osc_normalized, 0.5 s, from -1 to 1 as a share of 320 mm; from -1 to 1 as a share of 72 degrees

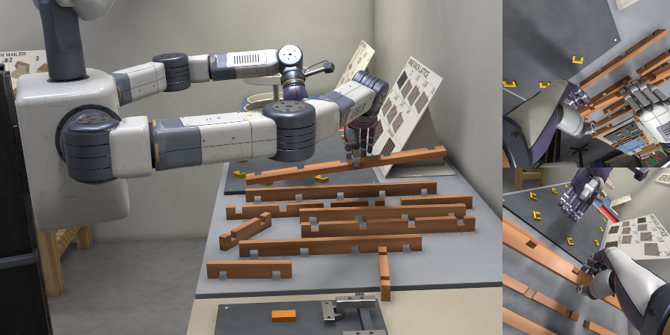R 687 56 116, 2 5 -100, 30 95 5, 27, tips 15 25 127, 23 67 125, 3 67 124, -12 74 122, -27 76 110. L 622 188 175, -25 -94 -22, -10 -20 97, 42, tips 15 -18 125, 21 -75 126, 4 -75 125, -12 -76 122, -28 -78 109. Base. Camera -3 -1363 598, 28 91 -30, 95 -31 -6

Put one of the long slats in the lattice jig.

[-0.116, 0.023, 0.065, 0.161, -0.052, 0.052, 0.75, 0.000, 0.000, 0.000, 0.000, 0.000, 0.000, 0.000, 0.000, 0.000, 0.000, 0.000, 0.000, 0.000, 0.000, 0.000, -0.021, -0.075, -0.052, -0.007, 0.000, 0.007, 0.13, 0.000, 0.000, 0.000, 0.000, 0.000, 0.000, 0.000, 0.000, 0.000, 0.000, 0.000, 0.000, 0.000, 0.000, 0.000, 0.000, 0.000, 0.000]
